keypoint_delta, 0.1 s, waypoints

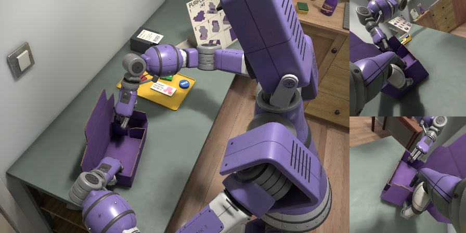R -101 904 764, 1 99 13, -30 13 -95, 29, tips 15 17 107, 16 78 108, 6 44 74, -10 40 65. L -130 950 544, 4 98 21, -29 21 -93, 3, tips 18 -38 123, 24 -57 125, 7 -56 123, -10 -44 55. Base. Camera 994, 6 75 66, 100 -8 0

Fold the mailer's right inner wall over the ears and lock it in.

R499509515498507464506498493t507506497i500500500m500500500r499498503 L501515500507500502504501494t501474488i497514494m498509495r500500501 B500500500
